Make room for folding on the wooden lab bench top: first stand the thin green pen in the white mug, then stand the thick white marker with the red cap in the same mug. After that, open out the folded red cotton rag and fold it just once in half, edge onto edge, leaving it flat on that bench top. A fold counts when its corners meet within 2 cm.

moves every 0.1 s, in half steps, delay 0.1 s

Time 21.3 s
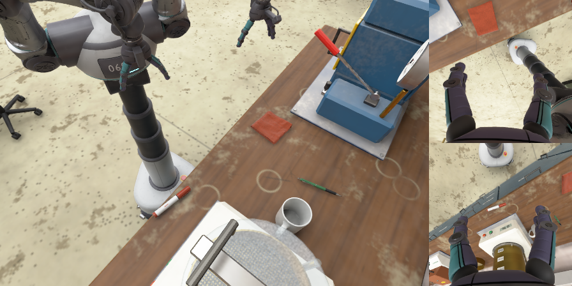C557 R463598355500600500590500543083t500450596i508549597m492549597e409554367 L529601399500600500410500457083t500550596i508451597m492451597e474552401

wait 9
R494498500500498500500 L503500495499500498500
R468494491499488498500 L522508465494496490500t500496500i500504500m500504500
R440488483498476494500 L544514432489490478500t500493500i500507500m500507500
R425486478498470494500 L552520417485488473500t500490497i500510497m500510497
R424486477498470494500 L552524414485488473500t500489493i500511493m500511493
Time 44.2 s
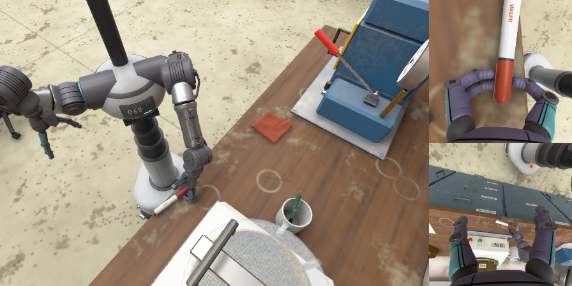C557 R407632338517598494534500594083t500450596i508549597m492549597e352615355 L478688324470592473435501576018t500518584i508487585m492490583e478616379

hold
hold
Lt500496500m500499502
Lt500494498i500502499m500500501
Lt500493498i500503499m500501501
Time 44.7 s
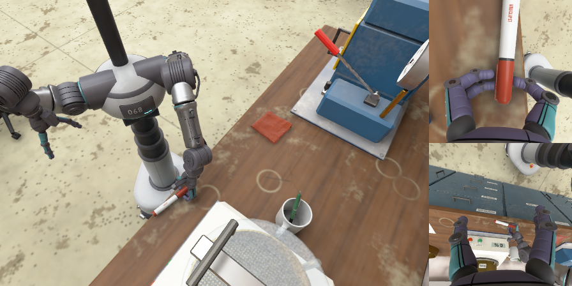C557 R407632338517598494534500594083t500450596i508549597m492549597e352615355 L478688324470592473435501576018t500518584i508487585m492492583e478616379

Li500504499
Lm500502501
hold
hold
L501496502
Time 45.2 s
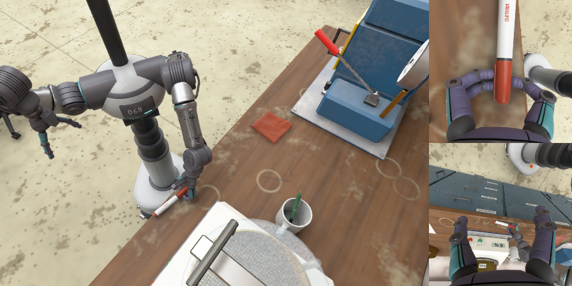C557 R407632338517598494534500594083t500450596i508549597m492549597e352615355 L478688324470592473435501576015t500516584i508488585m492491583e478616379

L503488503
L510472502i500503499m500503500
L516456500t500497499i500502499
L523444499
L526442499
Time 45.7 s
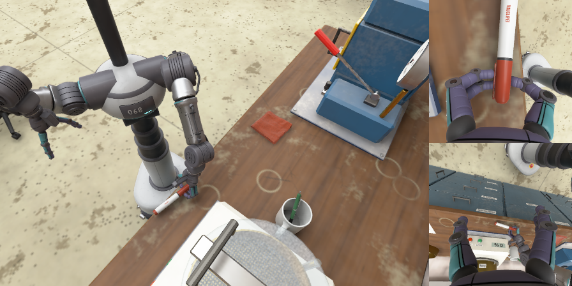C557 R407632338517598494534500594083t500450596i508549597m492549597e352615355 L479682324470591473435500576015t500516584i508488585m492491584e478614381

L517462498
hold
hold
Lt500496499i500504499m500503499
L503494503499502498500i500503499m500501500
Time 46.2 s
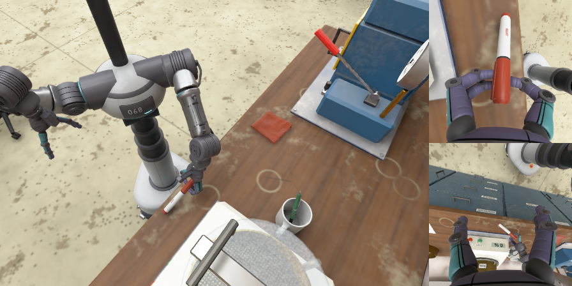C557 R407632338517598494534500594083t500450596i508549597m492549597e352615355 L483675324470592474435500576012t500514584i508488585m492493584e479612383

L518474505492510491500
L533452511486516483500i500503499
L540442513484520479500
L543438513485520476500
L545438511483522475500
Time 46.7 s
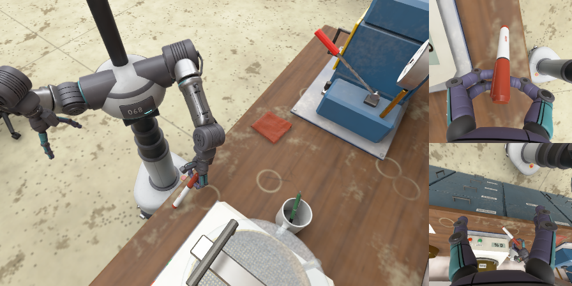C557 R407632338517598494534500594083t500450596i508549597m492549597e352615355 L489666325476592469443513581011t500513584i508488585m492494584e480607387

L547436512483524472500
L553434509482526468500
L556434507482528465500
L558438505484528464500
L556444504484526464500
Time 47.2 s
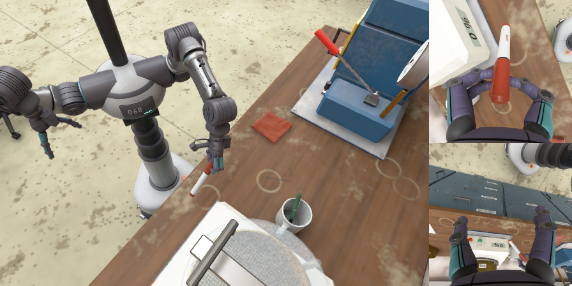C557 R407632338517598494534500594083t500450596i508549597m492549597e352615355 L502649328493590458470539587011t500513584i508488585m492494584e482601395

L557450501485526462500
L555454499490526461500
L554458495491526460500i500504498m500501500
L554464492491526460500
L555470489493524458500
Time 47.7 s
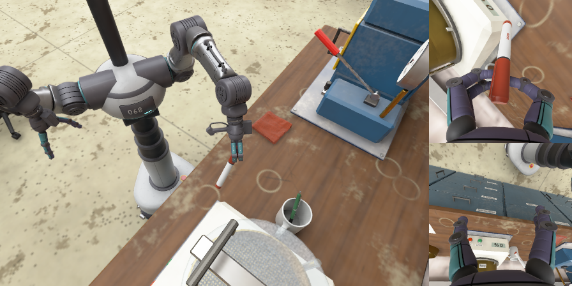C557 R407632338517598494534500594083t500450596i508549597m492549597e352615355 L518636327512584447509552585011t500513584i508488585m492494584e486600399

L555474487494522457500
L554480482497522457500
L552486481497522457500
L552492478499520456500
L553494475500518455500t500497499i500505498
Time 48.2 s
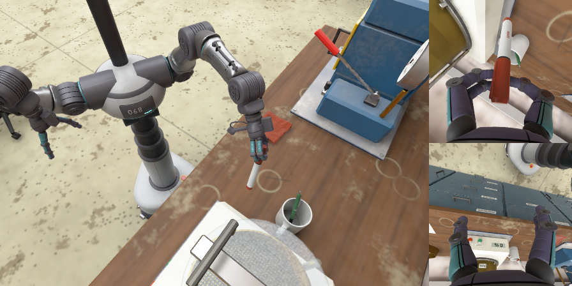C557 R407632338517598494534500594083t500450596i508549597m492549597e352615355 L533630323530573439546545576010t500513584i508489585m492494584e491603397

L553500472503518455500
L552506471503516455500
L550510469506516455500i500504498
L549510471506514458500
L531508481503508473500
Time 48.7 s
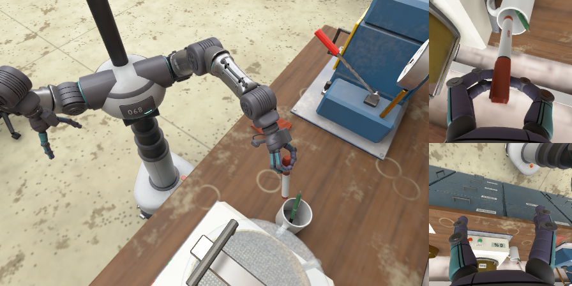C557 R407632338517598494534500594083t500450596i508549597m492549597e352615355 L547630316547558434572518567010t500513584i508489585m492494584e497611391

hold
hold
hold
L504520510498506515500
L508544515495512528500
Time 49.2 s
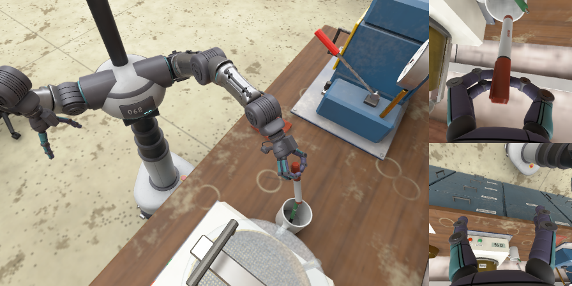C557 R407632338517598494534500594083t500450596i508549597m492549597e352615355 L551631313552553433576509565010t500513584i508489585m492494584e498615388

L508566501496510522500
L508582479498506510500
L508588467
L509586468
L507568475
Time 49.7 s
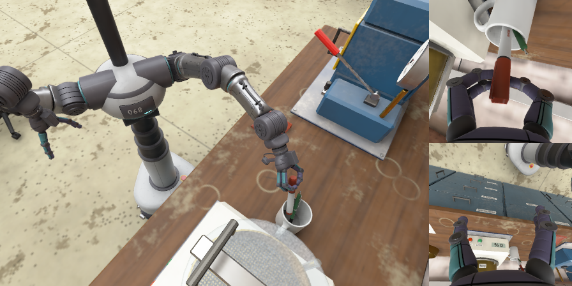C557 R407632338517598494534500594083t500450596i508549597m492549597e352615355 L553649311539558429578521559010t500513584i508489585m492494584e505622388

L505546482t500498499i500503498
L502522490t500499500i500501500
L500508497t500501500i500499500m500499500
hold
Lt500501500i500499500m500498500
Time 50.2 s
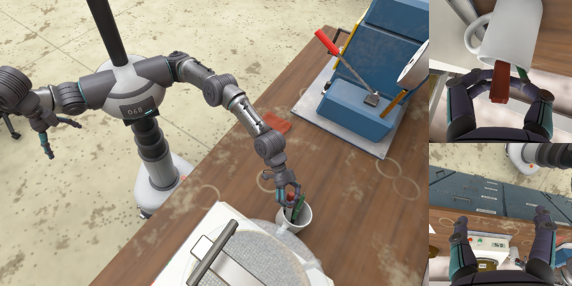C557 R407632338517598494534500594083t500450596i508549597m492549597e352615355 L554660307539558428578521559011t500513584i508488585m492494584e506633383

Lt500501500i500499500
Lt500504500i500497500m500496500
Lt500507500i500494500m500491500
Lt500508500i500492499m500487500
Lt500505500
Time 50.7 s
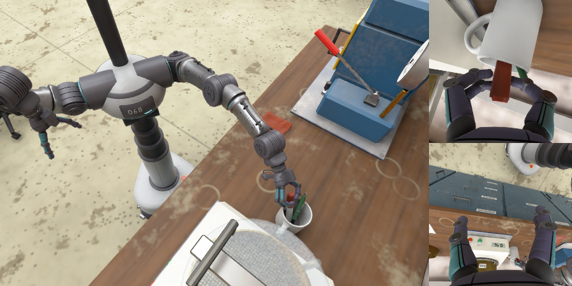C557 R407632338517598494534500594083t500450596i508549597m492549597e352615355 L554660307539558428578521559018t500517584i508485585m492490584e506633384

Lt500502500
Li500499500m500497500
hold
hold
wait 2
L489462521501500502500
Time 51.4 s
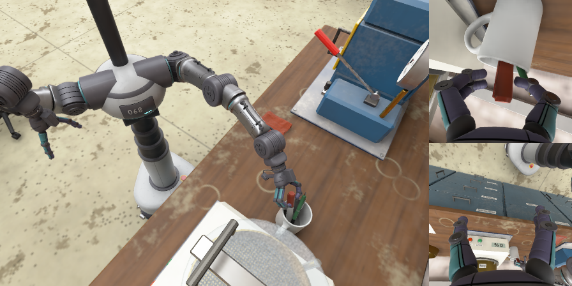C557 R407632338517598494534500594083t500450596i508549597m492549597e352615355 L554660307539558428578521559031t500522584i508479585m492480584e506633384

L479432545501498504500
L481436570503488519500
L492458584505476533500
L501480589507468544500
L505496591511462549500
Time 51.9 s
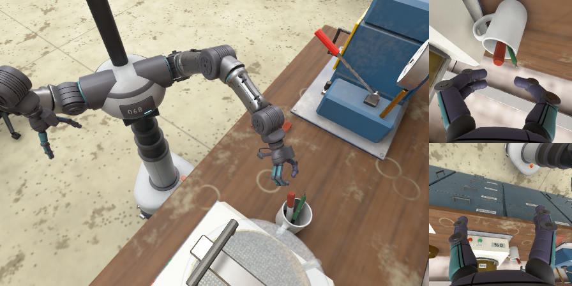C557 R407632338517598494534500594083t500450596i508549597m492549597e352615355 L551648320537564433569529566031t500522584i508480585m492480584e504613394

L508504591511460549500
L509510593511458546500
L508516594513454545500e494478527
L507518593516452542500
L507522590517452538500
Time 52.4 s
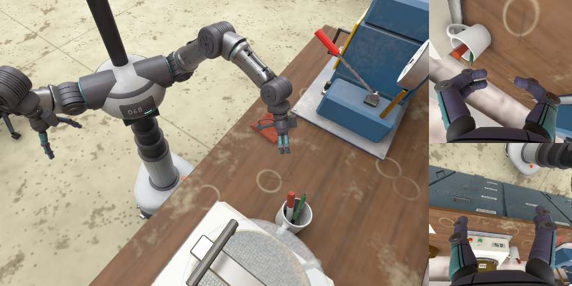C557 R407632338517598494534500594083t500450596i508549597m492549597e352614355 L553650345526584453523542588031t500522584i508480585m492480584e503605405

L508530591518450535500
L509536593519448534500
L508538591521448533500
L508542588522448528500
L508546588524448524500
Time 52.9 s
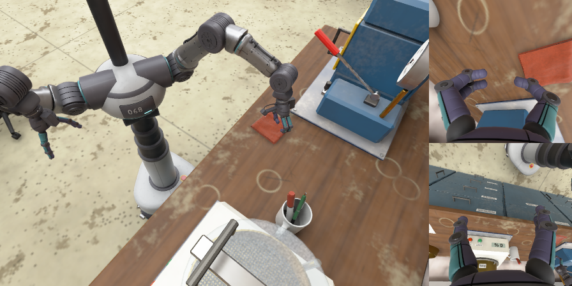C557 R407632338517598494534500594083t500450596i508549597m492549597e352614355 L555658370512597477468526591031t500522584i508480585m492480584e504604409

L508550588526448520500
L507548581523452517500
L504530550515470511500
L502510517505488503500
hold
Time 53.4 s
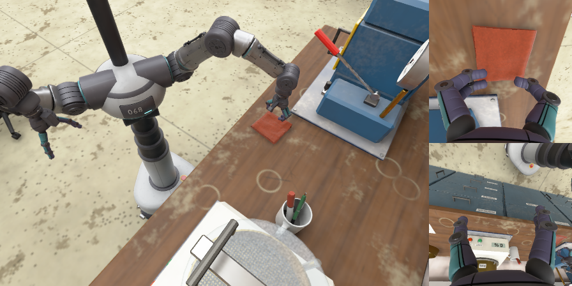C557 R407632338517598494534500594083t500450596i508549597m492549597e352614355 L556670390500600499430500572031t500522584i508480585m492480584e507607408

hold
hold
Lt500503504i500496504m500496504
Lt500511510i500488510m500488510
L500500500t500521512i500478512m500478512
Lt500522509i500476509m500476509
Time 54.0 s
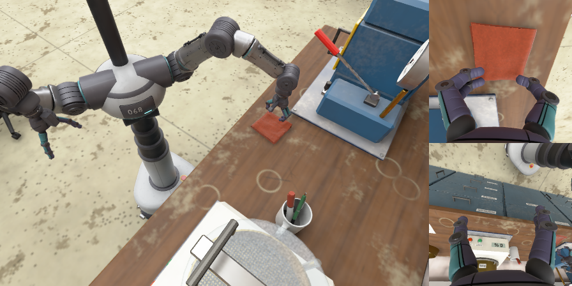C557 R407632338517598494534500594083t500450596i508549597m492549597e352614355 L556670390500600500430500571043t500527590i508473591m492473591e508607408

Lt500519503i500484504m500484504
Li500491500m500491500
hold
hold
L500510500t500498500i500501500m500502500
L498518501t500494500i500505500m500505500
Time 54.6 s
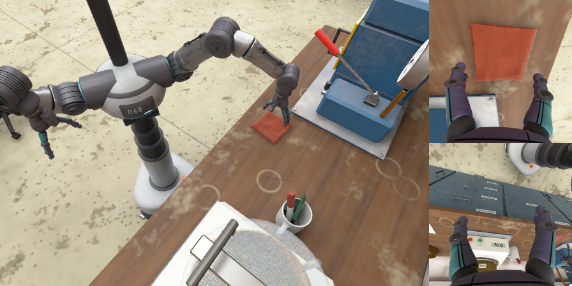C557 R407632338517598494534500594083t500450596i508549597m492549597e352614355 L556670390500600500430500571083t500550596i508451597m492451597e508607408

L498522501t500491500i500508500m500509500
L500522503t500489500i500510500m500510500
L501522502t500490500i500510500m500511500
L500522500t500496501i500501500m500501500
L500524500t500496501i500503501m500504501
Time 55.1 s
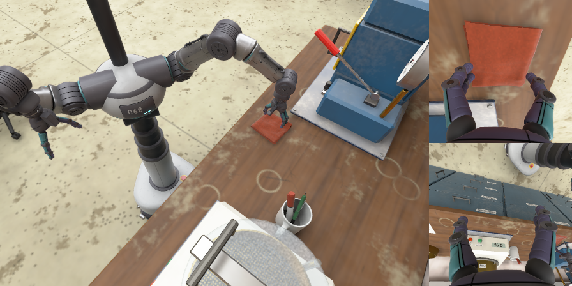C557 R407632338517598494534500594083t500450596i508549597m492549597e352614355 L556676391500600500430500571065t500538596i508461597m492462597e509608408

L500522503t500504500i500500499m500501500
L500522503t500500499i500503499m500504499
L498522501t500499499
L500524500i500499500m500499500
L500524500t500494500i500504500m500503500
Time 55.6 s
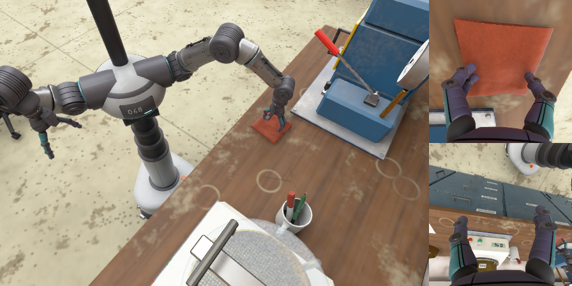C557 R407632338517598494534500594083t500450596i508549597m492549597e352614355 L556682391500600500430500571060t500537596i508465597m492467597e511611407

L500514500t500500499i500502500m500500501
Lt500501500i500501500m500501500
L500504500501500502500t500495500i500505500m500505500
Lt500492501i500506501m500507500
Lt500492500
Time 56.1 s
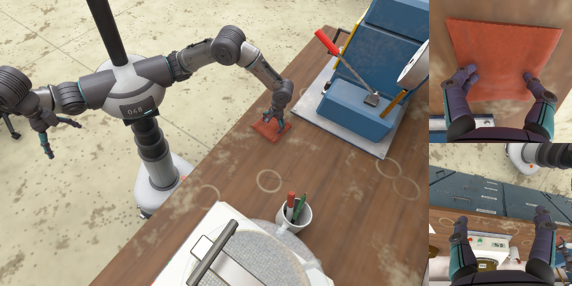C557 R407632338517598494534500594083t500450596i508549597m492549597e352614355 L556685391500600500430500571058t500535596i508465596m492467597e512612406

Lt500493500i500507501m500507500
Lt500497500i500505500m500504500
Lt500499500i500504500
hold
Li500503500
hold
L499504498i500504500m500502500
L494504478500498500500
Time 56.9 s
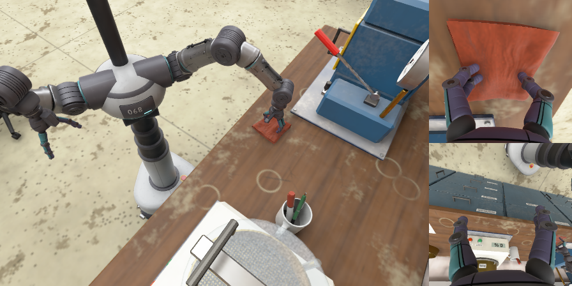C557 R407632338517598494534500594083t500450596i508549597m492549597e352614355 L556685391500600500430500571047t500528596i508468596m492472597e512612406

L490504458500494500500
L487502445501494502500
L488502444501494502500m500501501
L488504444500494500500i500501501
L487504445500494500500t500498500
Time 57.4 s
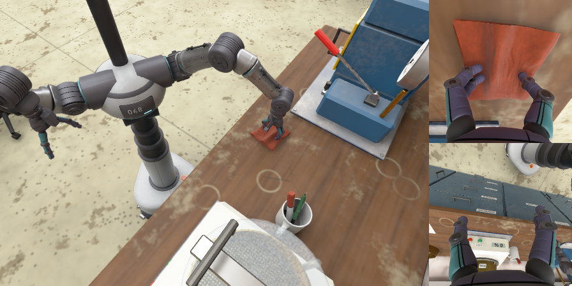C557 R407632338517598494534500594083t500450596i508549597m492549597e352614355 L554685381500600500427500568044t500529596i508472596m492475596e510614400

L487502445500494500500
L487502442500494503500i500501500
L488502444501494502500m500500499
L488504444500494500500
L488502444500494500500t500498500
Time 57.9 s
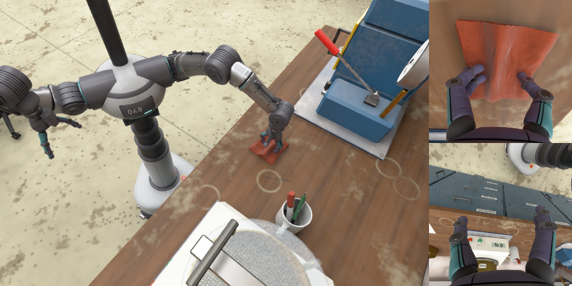C557 R407632338517598494534500594083t500450596i508549597m492549597e352614355 L551685367500600500423500564041t500528596i508474596m492476597e507619393

L491498447500494500500t500496500i500502501m500501501
L500476460499496498500t500492499i500505500m500505500
L514452477496498498500t500492499i500506500m500506500
L534448481493500495500t500493498i500506499m500507499
L547460478492500491500t500494499i500506499m500506499
